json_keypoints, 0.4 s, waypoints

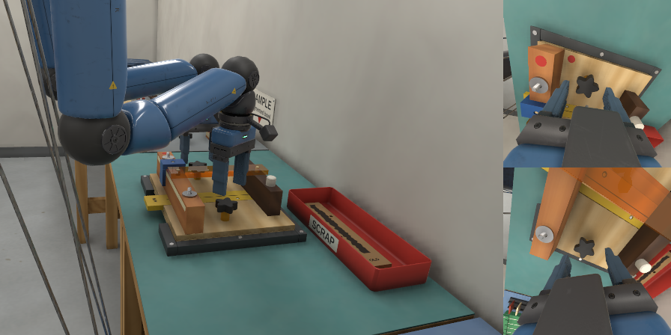R 372 -120 986, 0 0 -100, 90 44 0, 66. L 419 113 963, 0 0 -100, 99 -11 0, 66. Base. Camera -86 -839 1326, 55 77 -33, 83 -55 10
{"right": {"points": [372.4, -120.3, 1106.2, 333.6, -139.1, 986.2, 410.9, -101.6, 986.2]}, "left": {"points": [419.1, 113.3, 1083.3, 461.6, 108.6, 963.3, 376.3, 118.1, 963.4]}, "base": [0.0, 0.0, 0.000]}

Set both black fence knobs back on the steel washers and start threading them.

{"right": {"points": [367.0, -120.8, 1083.2, 329.0, -141.4, 963.3, 404.5, -100.4, 963.0]}, "left": {"points": [419.3, 113.4, 1083.3, 461.8, 108.6, 963.3, 376.6, 118.3, 963.4]}, "base": [0.1, 0.0, 0.000]}
